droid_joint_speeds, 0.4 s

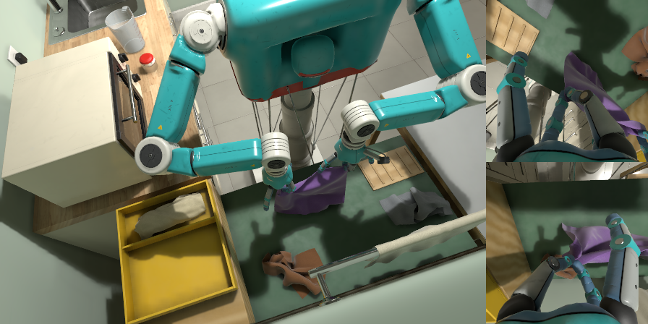R joints 48 47 -60 122 64 -95 32, 342 -184 965, 0 1 -100, 70 71 0, 0, tips 0 7 120, 75 0 121, 0 20 120, -75 0 121. L joints 58 20 -68 108 58 -99 -96, 342 26 967, 7 -1 -100, 99 -13 7, 0, tips 0 4 124, 75 0 122, 0 -4 127, -75 0 122. Torso joints 575. Base. Camera 670 -264 1773, -48 0 -88, 25 96 -14

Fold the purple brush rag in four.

[-0.22, -0.02, -0.18, 0.10, -0.30, 0.10, 0.10, 1.00, 0.000, 0.000, 0.000, 0.000, 0.000, 0.000, 0.000, 0.000, 0.000, 0.000, 0.000, 0.000, -0.18, -0.04, -0.22, 0.08, -0.23, 0.10, 0.14, 1.00, 0.000, 0.000, 0.000, 0.000, 0.000, 0.000, 0.000, 0.000, 0.000, 0.000, 0.000, 0.000, 0.000, 0.000, 0.000, 0.000]
